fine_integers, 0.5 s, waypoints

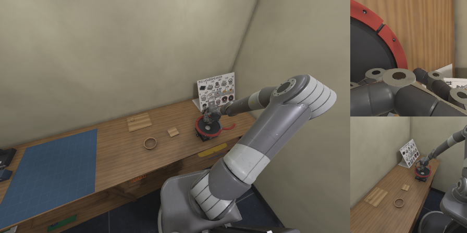R 604 -226 134, 56 30 -77, 81 -1 59, 13, tips 0 -20 167, 30 -53 61, 0 16 178, -30 -54 58. Base. Camera 17 140 865, 64 -13 -75, -20 -98 0
60442,-22593,13439,18632,20350,9413,1285,0,-2034,16669,3034,-5278,6072,0,1581,17760,-3035,-5430,5814,0,0,0

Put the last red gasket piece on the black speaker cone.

58251,-27470,15506,26423,14904,8140,1300,0,-2050,16762,3034,-5159,6029,0,1545,17706,-3034,-5305,5775,-1,1,2
